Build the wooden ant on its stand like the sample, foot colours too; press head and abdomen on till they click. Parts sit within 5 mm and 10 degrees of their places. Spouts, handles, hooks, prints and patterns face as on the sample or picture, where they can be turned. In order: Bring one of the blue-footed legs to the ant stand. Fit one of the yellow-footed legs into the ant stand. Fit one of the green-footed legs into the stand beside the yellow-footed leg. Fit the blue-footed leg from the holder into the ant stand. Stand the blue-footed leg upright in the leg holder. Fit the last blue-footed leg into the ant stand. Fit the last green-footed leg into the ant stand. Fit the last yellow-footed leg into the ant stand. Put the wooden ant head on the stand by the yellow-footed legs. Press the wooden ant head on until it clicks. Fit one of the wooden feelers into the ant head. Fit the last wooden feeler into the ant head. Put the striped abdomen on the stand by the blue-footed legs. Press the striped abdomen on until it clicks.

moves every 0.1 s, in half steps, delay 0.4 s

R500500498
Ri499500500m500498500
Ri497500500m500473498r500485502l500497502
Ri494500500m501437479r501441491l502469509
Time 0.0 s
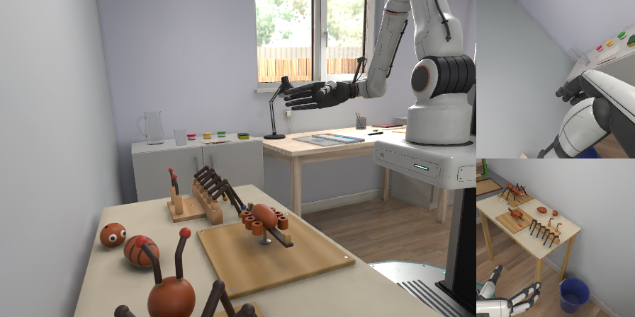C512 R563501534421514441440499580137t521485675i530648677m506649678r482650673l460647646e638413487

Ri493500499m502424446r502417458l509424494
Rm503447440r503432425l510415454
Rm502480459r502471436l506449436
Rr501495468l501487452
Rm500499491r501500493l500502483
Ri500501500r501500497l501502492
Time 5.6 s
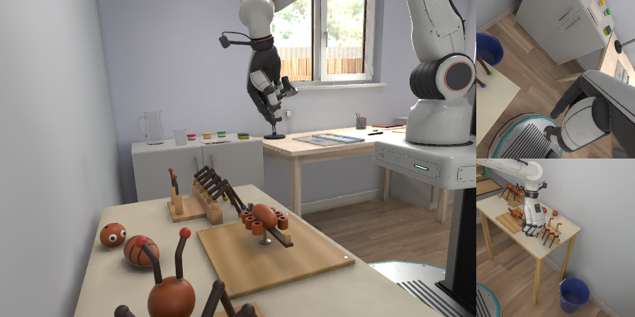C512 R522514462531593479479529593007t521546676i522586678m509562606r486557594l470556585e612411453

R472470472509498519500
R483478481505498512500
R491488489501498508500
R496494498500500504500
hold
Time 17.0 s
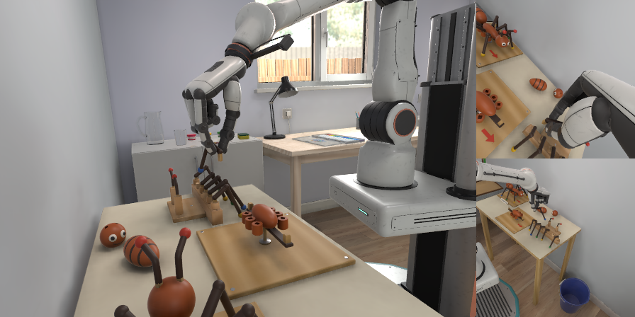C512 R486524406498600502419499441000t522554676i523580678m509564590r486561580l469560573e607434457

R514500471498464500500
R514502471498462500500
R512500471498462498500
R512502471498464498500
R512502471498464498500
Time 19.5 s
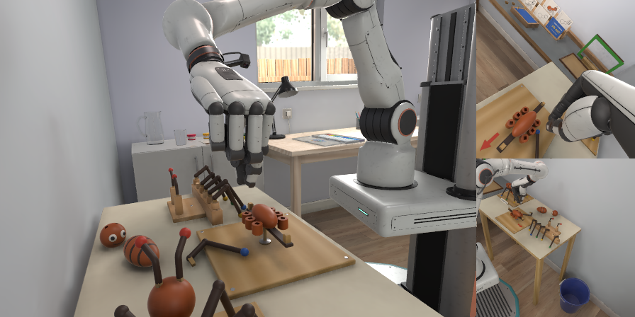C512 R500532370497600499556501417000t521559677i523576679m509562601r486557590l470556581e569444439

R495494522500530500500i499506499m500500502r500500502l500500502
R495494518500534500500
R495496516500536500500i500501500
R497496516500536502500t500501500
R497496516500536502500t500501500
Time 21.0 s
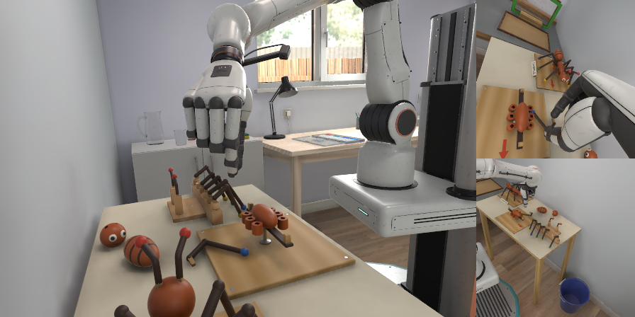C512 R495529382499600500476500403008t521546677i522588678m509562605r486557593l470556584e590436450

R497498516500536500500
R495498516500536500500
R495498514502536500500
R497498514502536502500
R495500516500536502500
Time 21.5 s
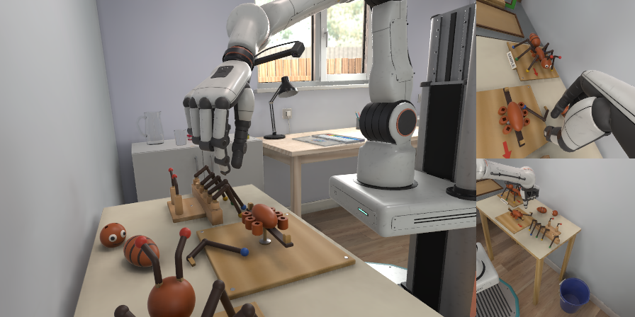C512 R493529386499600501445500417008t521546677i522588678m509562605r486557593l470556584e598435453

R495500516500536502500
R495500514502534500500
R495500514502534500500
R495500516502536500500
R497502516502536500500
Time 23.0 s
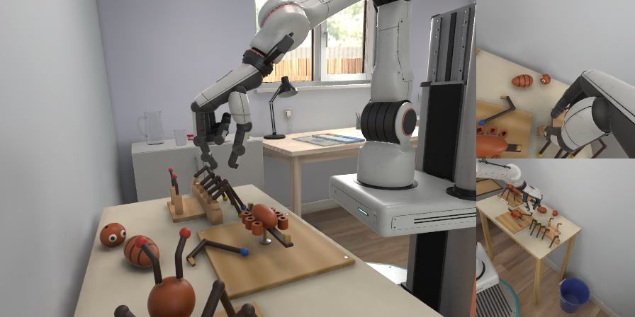C512 R488530397499600499400499505008t521546677i522588678m509562605r486557593l470556584e604434456

R495508514502536500500
R497510514502536500500
R497508512502536498500
R497510512500536498500
R495510510500536500500
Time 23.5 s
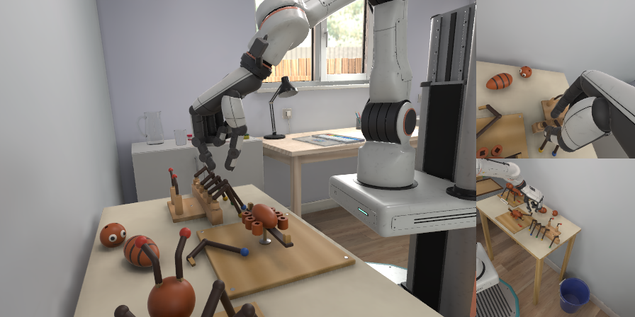C512 R487532400499600499408499539008t521546677i522588678m509562605r486557593l470556584e599435452

R497510510502536500500
R497512510502536498500
R497512510500536498500
R497512508500536500500
R500514506500536500500
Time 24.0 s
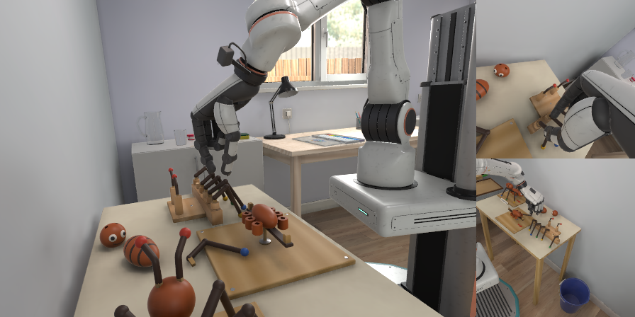C512 R485535403498600499426499568008t521546677i522588678m509562605r486557593l470556584e592436446

R500516506502536498500
R497518508502534498500
R498522506500532500500
R500530506500522500500
R502536504500512500500
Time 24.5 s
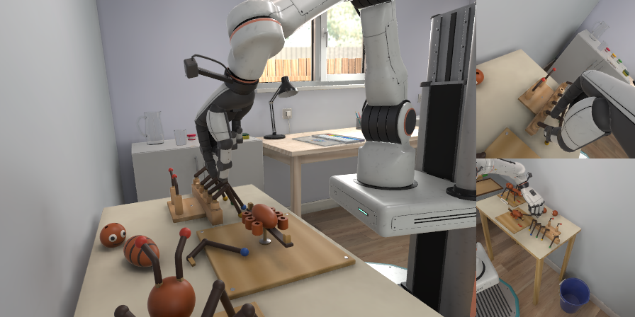C512 R485539405498600499454500589008t521546677i522588678m509562605r486557593l470556584e583439439

R502534504
R502526502
R502514502
R502504502
hold
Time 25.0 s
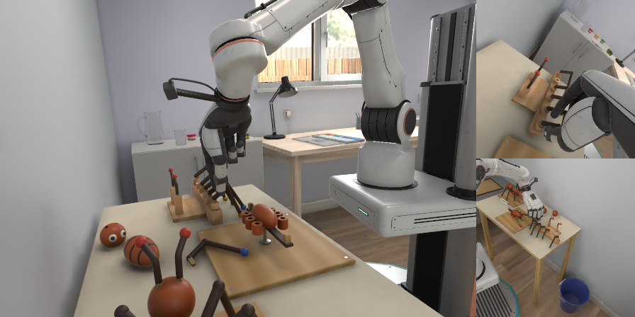C512 R484547406498600500474500597008t521546677i522588678m509562605r486557593l470556584e575443433

hold
R500500500t500501500i500499500
R500500500500502500500t501505499i501495499m500500498r500500499l500500499
Rt500502500i500498500m499500500r500500501l500500501
Rt500504500i500496500m500500501
Ri500497500m500500501
Rt500504500i500495500
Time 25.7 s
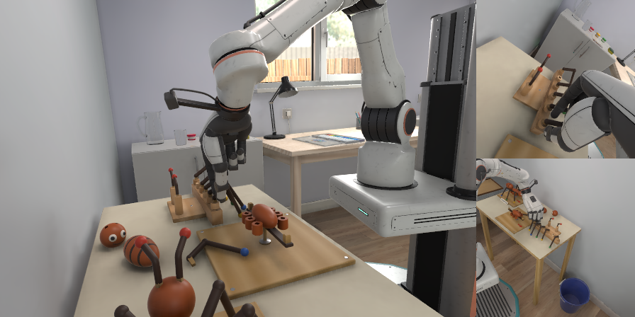C512 R484550406498600500473500596007t521546677i522587678m509562605r486557593l470556584e574443432

Rt500504500i501496500
Rt500501500i500499500
Rt500504498i501496498m500500498r500500497l501500498
Rm500499495r500500496l501500496
Rt501506498i501494498r500500496
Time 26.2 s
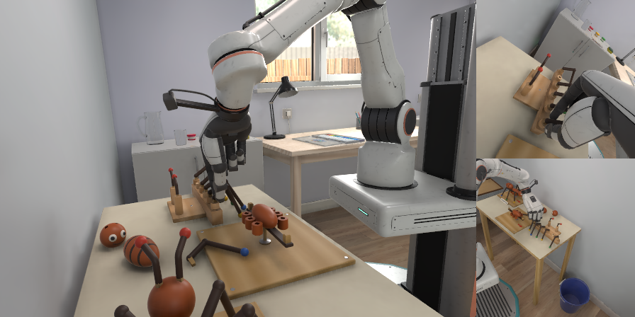C512 R484550406499600500474500597000t522551677i522582678m509562605r486557594l470556585e573443432

Rt500505499m500500495r500500496l501501496
Rm500500495r500500496l500501496
Rr500501496
Rt501507498i501494498m500501497l500501497
R502490502t502513497i502489497m500501497r499502498
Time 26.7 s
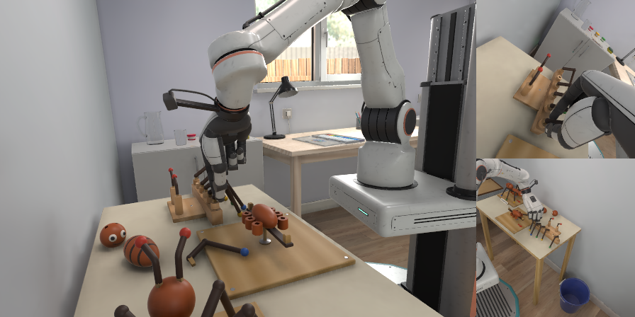C512 R484550406499600500474500597000t522552676i523580678m509561601r486557590l470556582e573443432

R502480502t502518494i502484494m500501496r499501497l500501497
R502466500498498500500i502483494m500500496r499501497l500501497
R506458496498494500500m500501496r500501497
R521460487500484500500m500501497r500501497l500501498
R534466478502474500500m500501498r500502498
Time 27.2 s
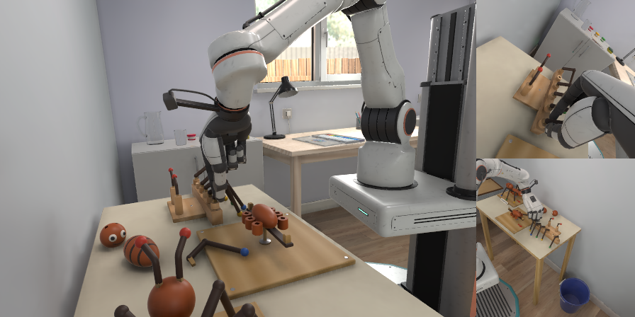C512 R484550406499600500474500597000t521553676i523580678m509563595r486558585l470557577e574443432

R542476473502468500500
R544484471500466500500
R546490469500466500500
R546494469500466502500
R546498469500466502500
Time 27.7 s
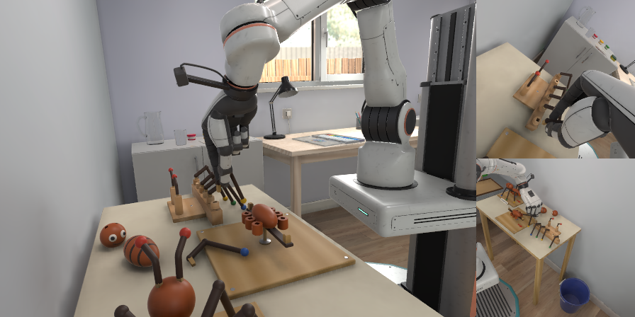C512 R488540403499600500463500593000t521553676i523580678m509564590r486560581l469559573e580440436

R546500469498466500500
R546500471498466500500
R542502473500470500500
R540508475500478500500
R534514478498486498500
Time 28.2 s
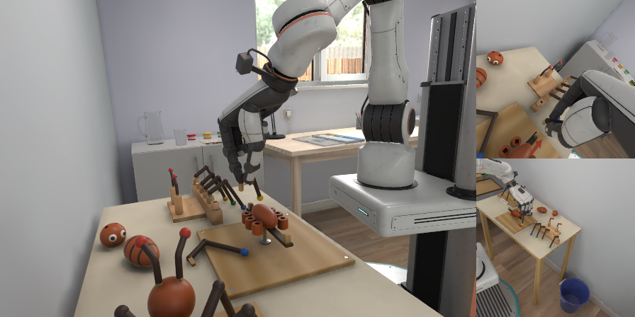C512 R500538393497600500435498576000t521553676i523580678m509564590r486560580l469559573e592436442

R521518487m500500499r500501499
R508518497
R500512502
hold
hold
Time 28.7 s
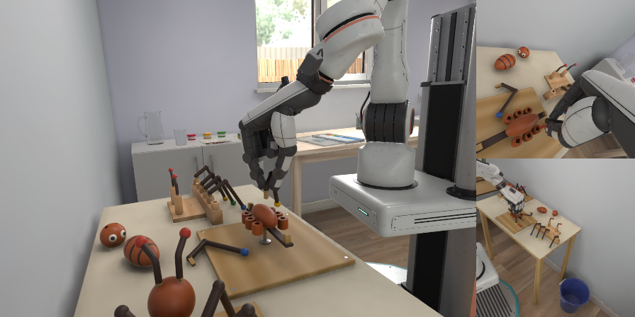C512 R511540385497600500419497558000t521553676i523580678m509564590r486560580l469559573e598435447

hold
hold
hold
hold
R500498502
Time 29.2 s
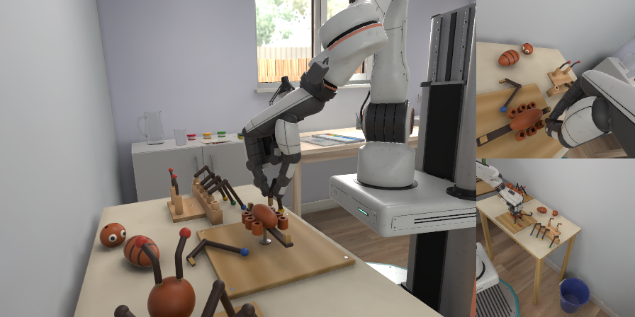C512 R512543385498600500419498558000t521553676i523580678m509564589r486561580l469559573e598435446

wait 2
R498500500502500500500
R498500498502502498500
R500502500502502498500
R500504502
R500506502
R500506502
R502506502
hold
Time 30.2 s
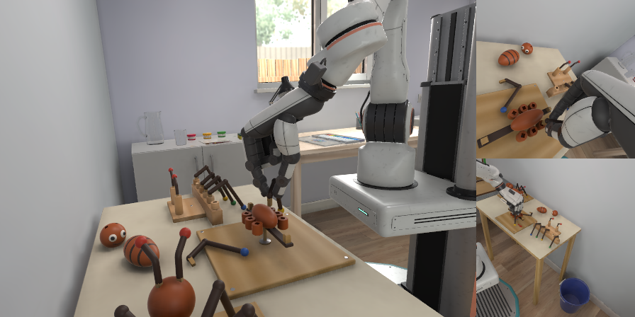C512 R511543384499600501419498559000t521553676i523580678m509564589r486561580l469559573e597435445

R500500502
hold
hold
Rt503517495
R500500502t503519494i503481493
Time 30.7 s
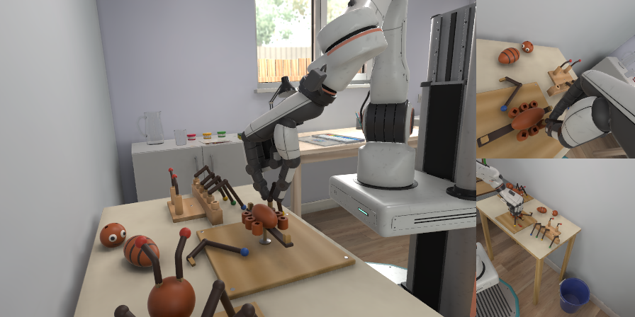C512 R512545384499600501419498559000t521553676i523580678m509564589r486561580l469559573e596436444

R500502502500500502500t504521493i504479492
R502506502t504522492
R502508502500500502500
R500508500500500502500
R500504500500500502500
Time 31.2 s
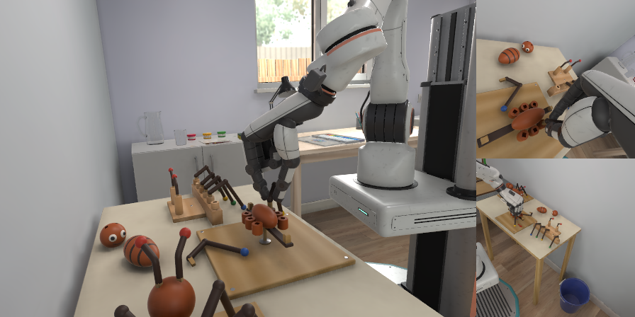C512 R511545384499600501419498559000t521553676i523579678m509564589r486561580l469559573e596436444

hold
hold
R500504502
R500506502
R500508500
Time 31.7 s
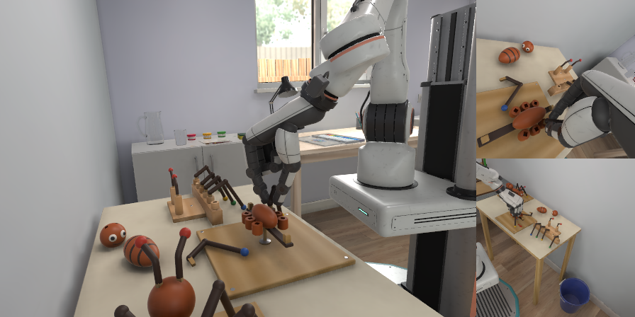C512 R512547384497600501419497559000t522554676i524579678m509564589r486561580l469559573e596436443

R500508500
hold
hold
Rt503516495i502484494
R500500502t501505498i500494498
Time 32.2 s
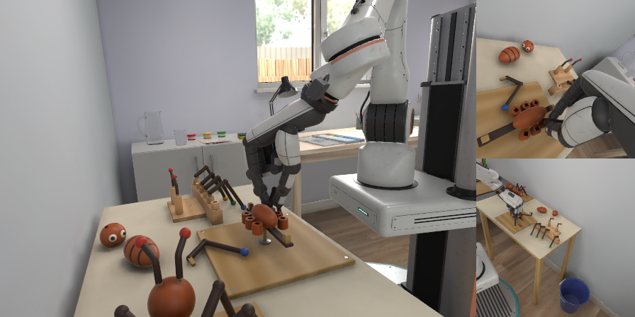C512 R512548384497600501419497559000t522554676i524579678m509564589r486561580l469559573e595436443

Rt500499500i500501500
R500498502t500499500
R500488502t500499500i500502500
R498474502t500501500i500499500
R491450509500506500500t501498500i500503500
R483434521500512500500t500495500i499505500m500501504r500500504l500500503
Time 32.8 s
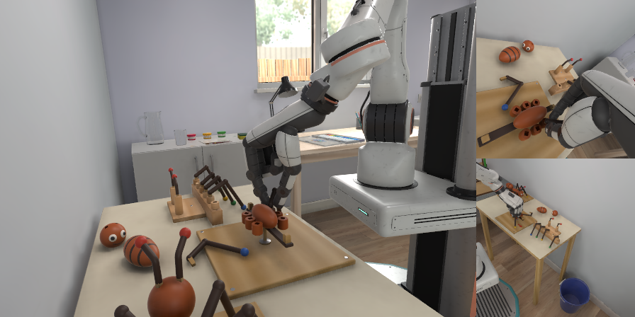C512 R511548384497600501419497559000t521552676i523580678m509564589r486561580l469559573e595436443

R465440544498522500500t500495500m500498509r500500506l500499505
R448456565498530498500m500495509r500498505l500498504
R437474576500534498500i499501500m499498508r500495506l501497507
R433488580500536500500m499502505r500496506
R432498582500536500500m500502505l500501504
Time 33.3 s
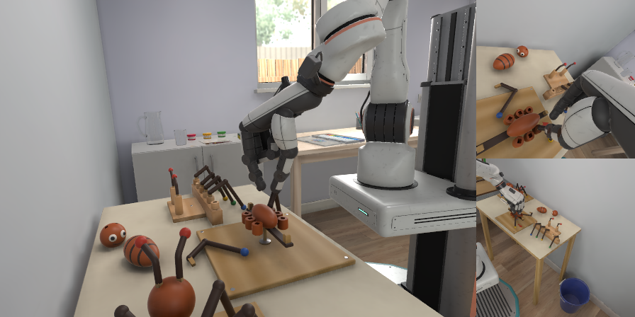C512 R510539386497600501422497562004t521549676i523584678m509564590r486561581l469559573e597435446

R434504584502536500500r500500503l501500503
R434514582502536500500r500500503
R437526576500536500500m500499502r500501502l501499501
R448544565500532502500
R463556550502526502500
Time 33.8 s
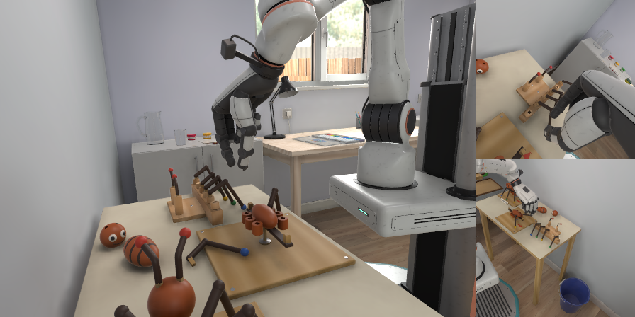C512 R494532406499600499444500583007t521547676i522587678m509563602r486556591l469556582e592436445

R482554529502514502500
R493546512
R502534502
R502524500
R502510502
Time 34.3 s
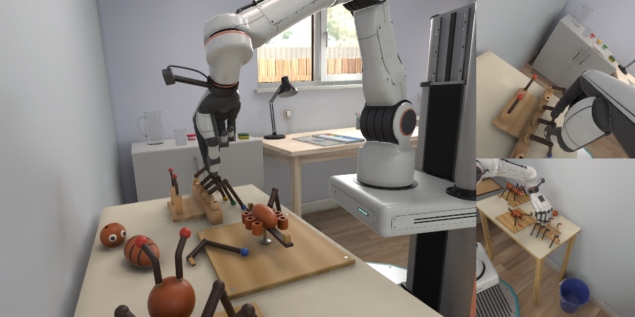C512 R479541424499600499472501596007t521547676i522587678m509561606r486557593l470556584e578440441

hold
R502498502
R502498502500502500500
hold
hold
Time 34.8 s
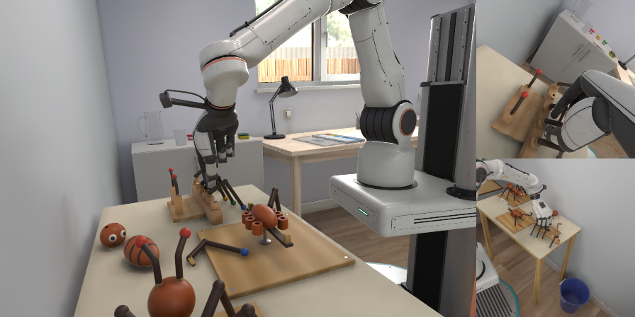C512 R478550425499600500473500596007t521547676i522587678m509561606r486557593l470556584e574441439

hold
hold
R502500500
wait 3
Ri500498500
Rt501504499i501495499m500500497r500500498l500500498
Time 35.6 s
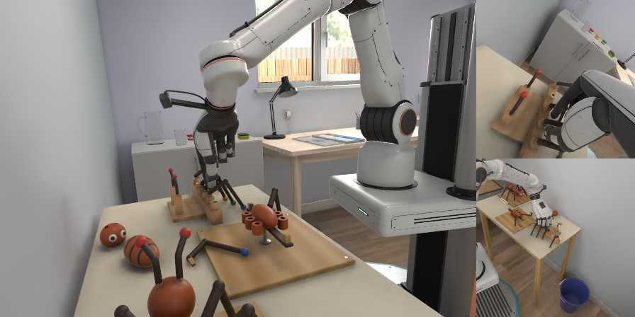C512 R478550425499600500474500597007t521547676i522587678m509561606r486557593l470556584e574441439

Rt500501500i500498500m500501500r500500501l500500501
Rt500503500i500495500l500500501
Rt500502501
Rt500503500i501495500
Rt500504500i501495500
Rt500501499i500498499
Rt500505499i500495498m500499497r500500497l501500498
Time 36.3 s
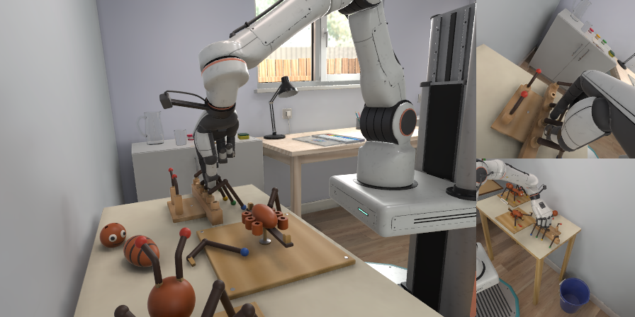C512 R478550425499600500474500597003t521548676i522583678m509562605r486557594l470556585e574441439

Rm500499495r500500496l501500496
Ri501496499r500500496
Rm500500495r500500496l501501496
Rm500500495r500500496l500501496
Rr500501496
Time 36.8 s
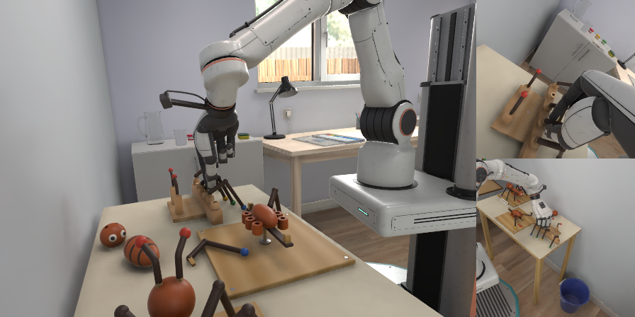C512 R478550425499600500474500597000t521550676i523579678m509562605r486557593l470556584e574441439

R502496502t501506498i501494498m500501497r499501497l500501498
R502488502t501512496i501488496r499502498l500501498
R502480500t502517495i502483494m500501497r499501497l500501497
R502468500t502516495i503483494m500500496r500501497l500501497
R504456496t502517495m500500496r500501497l500501497
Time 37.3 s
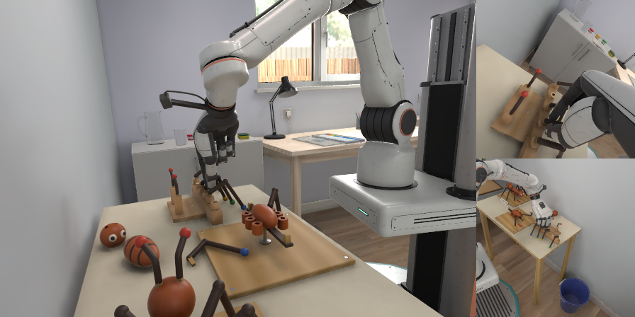C512 R478550425499600500474500597000t521551677i523580678m509562597r486557586l470557578e574441439

R515440485m500501496r500502497
R526432468
R542442449498500500500
R554460436
R563474428498502498500
